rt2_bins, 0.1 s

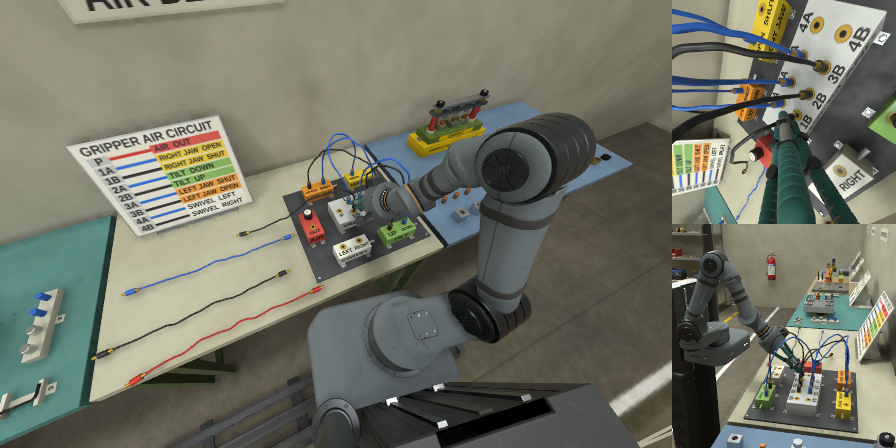R 487 -27 113, 63 23 -74, -8 -93 -35, 12. Base. Head -13 55. Camera 10 153 710, 56 -13 -82, -22 -98 0

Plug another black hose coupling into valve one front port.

0 128 128 126 128 128 128 255 128 128 128 128 128
